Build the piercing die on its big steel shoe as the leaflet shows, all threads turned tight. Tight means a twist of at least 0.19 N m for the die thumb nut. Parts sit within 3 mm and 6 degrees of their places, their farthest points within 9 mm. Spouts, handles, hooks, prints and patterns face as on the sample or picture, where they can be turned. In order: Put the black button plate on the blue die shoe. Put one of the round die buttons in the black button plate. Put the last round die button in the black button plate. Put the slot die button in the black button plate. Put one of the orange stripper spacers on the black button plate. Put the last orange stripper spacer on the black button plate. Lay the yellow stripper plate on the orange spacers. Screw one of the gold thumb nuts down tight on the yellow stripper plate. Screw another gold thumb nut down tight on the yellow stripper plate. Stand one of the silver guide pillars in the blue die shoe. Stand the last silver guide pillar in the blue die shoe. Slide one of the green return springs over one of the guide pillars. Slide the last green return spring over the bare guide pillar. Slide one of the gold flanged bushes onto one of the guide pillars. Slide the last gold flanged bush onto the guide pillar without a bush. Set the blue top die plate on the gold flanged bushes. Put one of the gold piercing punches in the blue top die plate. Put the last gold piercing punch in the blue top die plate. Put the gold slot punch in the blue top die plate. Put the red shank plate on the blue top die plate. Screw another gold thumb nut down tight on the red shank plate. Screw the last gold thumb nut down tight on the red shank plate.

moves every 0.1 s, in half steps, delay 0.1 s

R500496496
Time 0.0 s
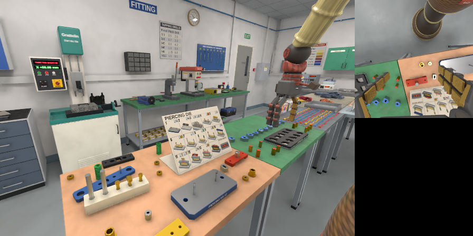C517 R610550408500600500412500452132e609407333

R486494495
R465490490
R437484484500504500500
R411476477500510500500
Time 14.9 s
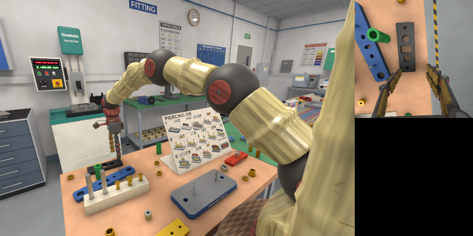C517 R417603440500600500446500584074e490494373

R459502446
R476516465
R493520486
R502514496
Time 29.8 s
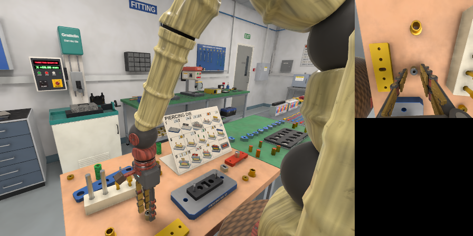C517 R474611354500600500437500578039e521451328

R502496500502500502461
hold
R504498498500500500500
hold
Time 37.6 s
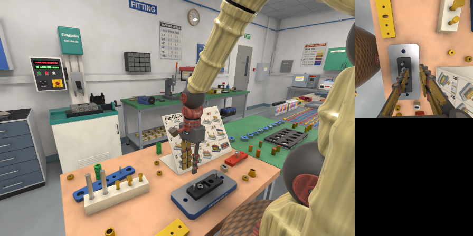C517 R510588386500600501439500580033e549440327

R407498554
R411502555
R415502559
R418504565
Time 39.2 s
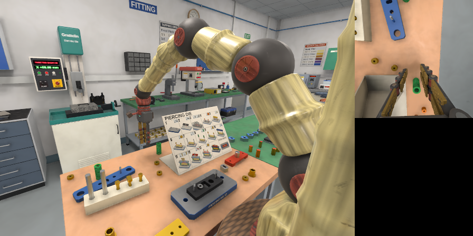C517 R456592453500600500439500579038e512474374

R573504582500498500500
R582502573
R586504567502500500500
R586504565
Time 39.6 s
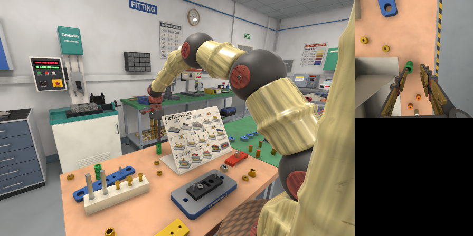C517 R471594470500600499438500578038e518482385

R588504565
R588504567
R588504567
R586504567
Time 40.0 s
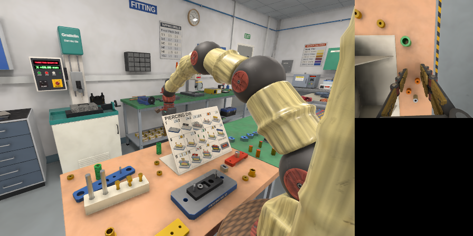C517 R489595485499600500438500579038e526487393

R586504567
R586506565500498500500
R584508563
R582512561
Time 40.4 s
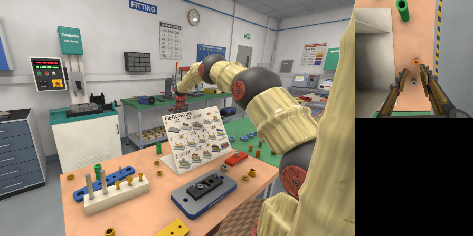C517 R506597500499600499438500578038e535496401

R569516552
R550520535
R527518518
R508512504
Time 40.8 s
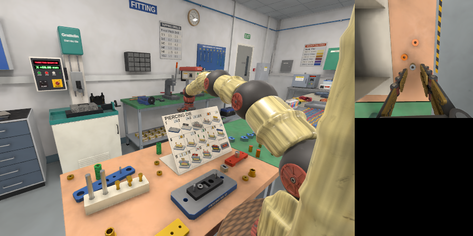C517 R519602510499600499437500578038e541509409

R500506498
R500504494
hold
R500498496
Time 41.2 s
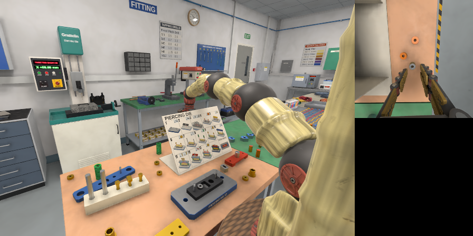C517 R520604511499600499437500578038e542511410

hold
hold
hold
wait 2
R500496492
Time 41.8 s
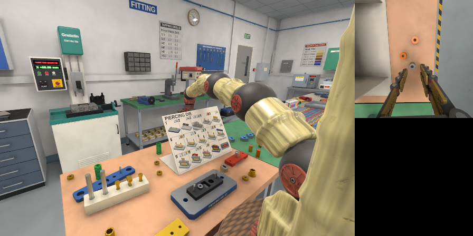C517 R520604511499600500437500578038e542512410

R497496490
hold
hold
hold
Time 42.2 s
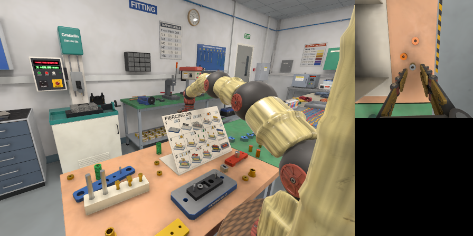C517 R519604510499600500437500578038e542510409

R499508490
R497520484502500498500
R497524484
R497520488
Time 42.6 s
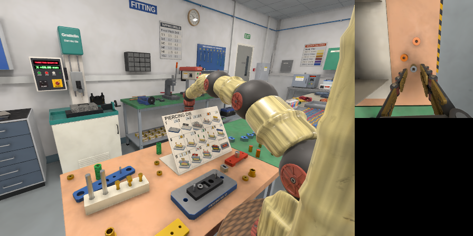C517 R519607509500600500438500578038e541510409

R500514494
R500510494
hold
hold
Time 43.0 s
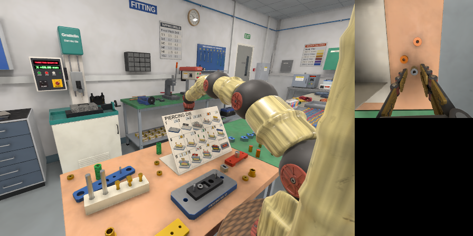C517 R519611509500600500438500578038e541511409

R500496496500500500461
hold
hold
R500494496
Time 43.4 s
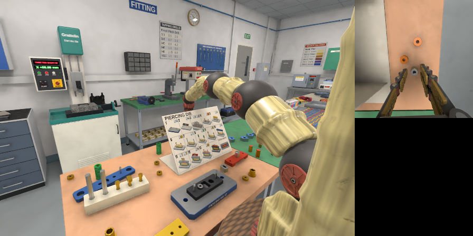C517 R519611508500600500438500578038e541511409

hold
hold
hold
hold
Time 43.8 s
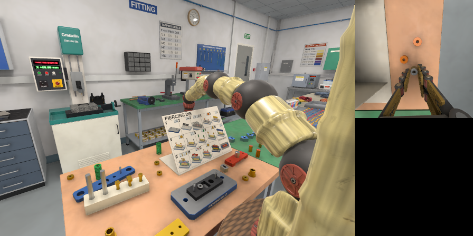C517 R519610509500600500438500578021e541511409

hold
hold
hold
hold
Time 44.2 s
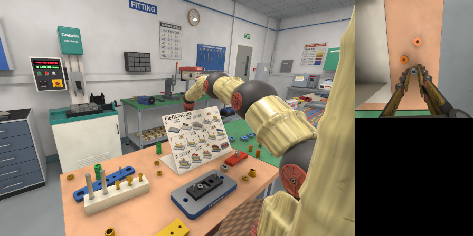C517 R519610508500600500438500578020e541511409

R498476494
R493452490
R481424481
R464414466
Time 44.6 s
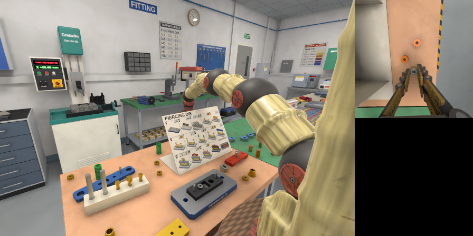C517 R518605508500600500438500578020e541508408

R443422451
R426442438
R418466431
R416476431
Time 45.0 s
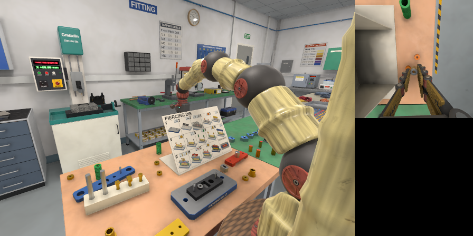C517 R506591497500600501437500578020e536493401

R416484431
R414488429
R414490429
R416490429500502500500
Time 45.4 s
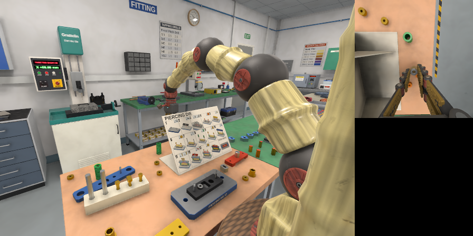C517 R488589483501600500438500578020e528484392

R416488429
R416490427
R416490429
R420490429
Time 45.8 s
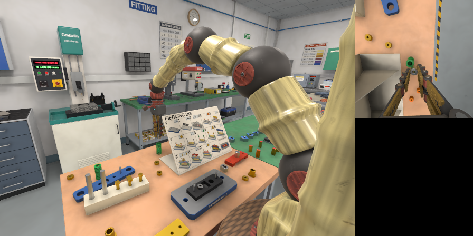C517 R470588467501600501438500579020e520478383

R429490420
R443488409
R464486400
R488486395
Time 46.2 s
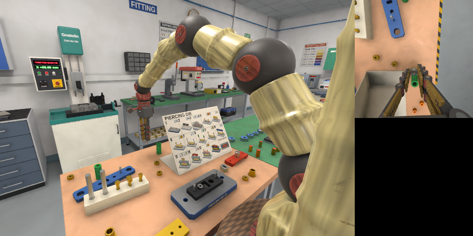C517 R455586450501600501438500579020e513473374

R514488395
R534488398
R552488403
R565490408498502500500
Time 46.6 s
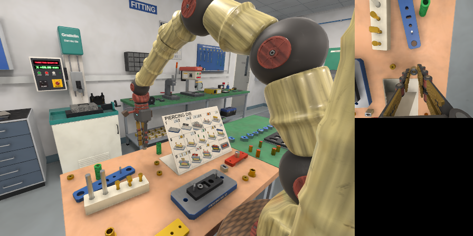C517 R459584428500600501438499579020e516461360

R573490414
R577490419
R584490425
R590490431
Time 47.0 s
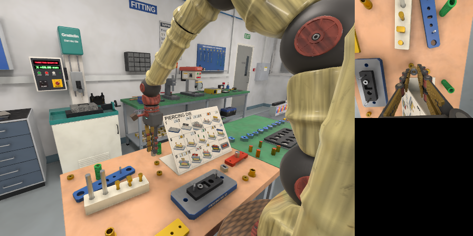C517 R474583410500600501439499579020e527450347

R597490440
R601490448498500498500
R606490458
R606490464
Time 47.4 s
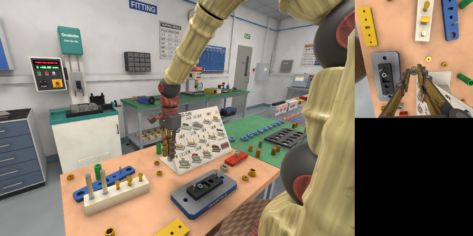C517 R494582399500600501439499579020e539443336

R608492470
R611494473
R611506477498502498500
R607520478
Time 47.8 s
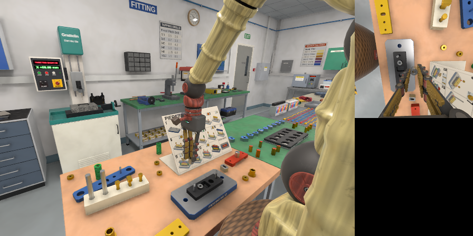C517 R516581393500600500439499579020e551439327

R591544481
R573562486e502512532
R544564491e493516547
R520552497e489516545
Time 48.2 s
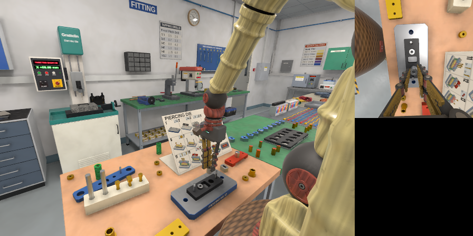C517 R534591389500600499440501580020e555440327

R506534498
R504518498
hold
hold
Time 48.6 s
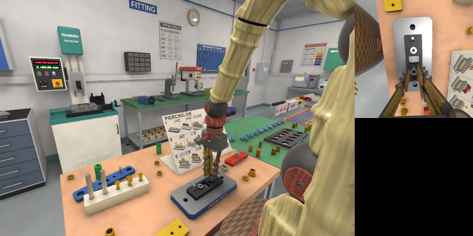C517 R535598389501600500440501580020e553442333

hold
R500498500
hold
hold
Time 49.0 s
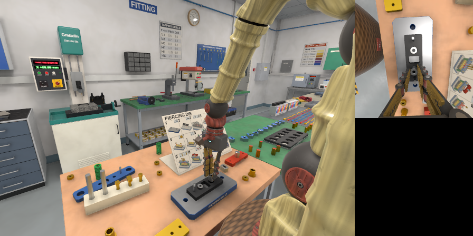C517 R535599389501600500440501580020e553443334

R504498502
R504498504
hold
hold
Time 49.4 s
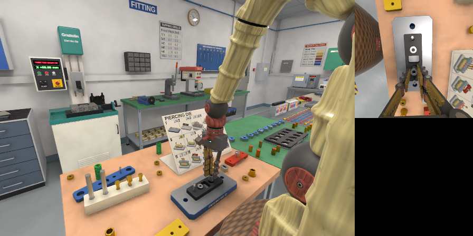C517 R535599390501600500440501580020e553443334

hold
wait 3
R502502498
R502508498
R502510498
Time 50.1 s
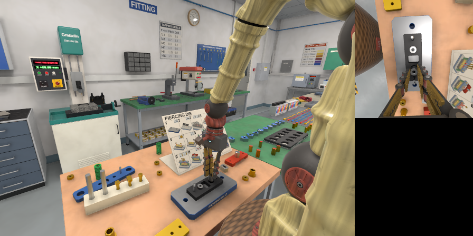C517 R535599390501600500440501580020e553443335

R502510500
R502512498
R502514496502500500500
R502518496
